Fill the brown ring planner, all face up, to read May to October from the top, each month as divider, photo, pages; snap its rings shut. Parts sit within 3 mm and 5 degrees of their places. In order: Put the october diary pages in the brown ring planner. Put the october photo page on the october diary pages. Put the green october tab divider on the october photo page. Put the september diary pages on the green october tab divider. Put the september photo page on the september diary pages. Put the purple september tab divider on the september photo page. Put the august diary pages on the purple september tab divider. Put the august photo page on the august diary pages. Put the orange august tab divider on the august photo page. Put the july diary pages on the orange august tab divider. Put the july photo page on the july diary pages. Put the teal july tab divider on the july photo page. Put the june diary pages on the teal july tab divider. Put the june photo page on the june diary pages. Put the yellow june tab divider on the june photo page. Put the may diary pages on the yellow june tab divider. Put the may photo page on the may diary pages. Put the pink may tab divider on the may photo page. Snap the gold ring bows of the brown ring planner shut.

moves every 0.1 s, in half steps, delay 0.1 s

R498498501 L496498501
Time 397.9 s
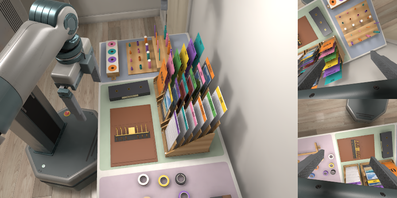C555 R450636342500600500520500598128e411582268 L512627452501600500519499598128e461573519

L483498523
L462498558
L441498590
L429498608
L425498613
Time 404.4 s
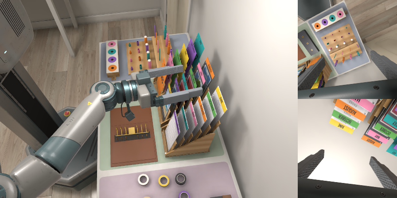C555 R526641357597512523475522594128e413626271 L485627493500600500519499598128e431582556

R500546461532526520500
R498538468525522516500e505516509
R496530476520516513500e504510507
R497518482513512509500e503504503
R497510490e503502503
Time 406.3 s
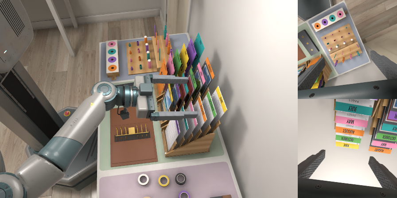C555 R528651350597521510489500599110e415630274 L485627493501600500519499598128e431582556

R561554504e526530536
R563550504e529526538
R563544504e532522541
R555530504502500499500e528518536
R542518503e522512529
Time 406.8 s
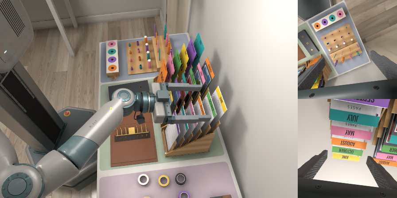C555 R541661351597521510489500599110e420636282 L485627493500600500519499598128e431582556

R523508502e515504519
hold
hold
hold
R498498499500500500482
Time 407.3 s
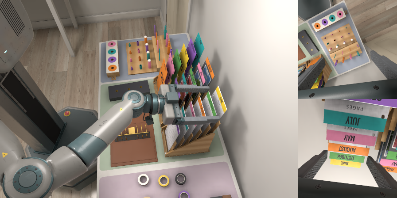C555 R546663352597521511489500599110e422636284 L485627493501600500519499598128e431582556

hold
hold
hold
R499490498
R504452499
R510406499
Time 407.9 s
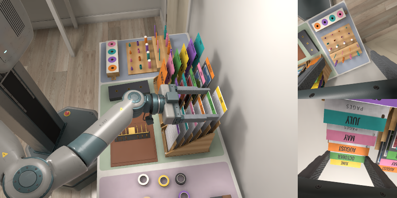C555 R546662352597521511489500599094e422635283 L485627493500600500519499598128e431582556

R515370500e525414491
R515356500e525402491
R516354500e526398497
R515356500e523402502
R506360500499500502500e516396500
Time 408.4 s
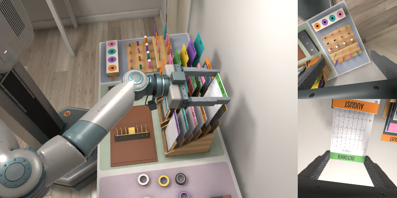C555 R550634352597521510489500599094e427616282 L485627494500600500519499598128e431582556

R489370499498500509500
R454418491497500521500
R422478486497500534500
R402546483495500543500e468444467
R402590483496500547500e475466476
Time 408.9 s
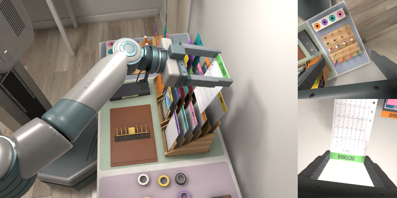C555 R541620351593536510490500599094e424598278 L485627494500600500519500598128e431582556

R409616485494500549500e480484480
R416628487494500549500e489496489
R420632488494500549500e494504493
R420632488494500549500e500508500
R423632489496500549500e505512505
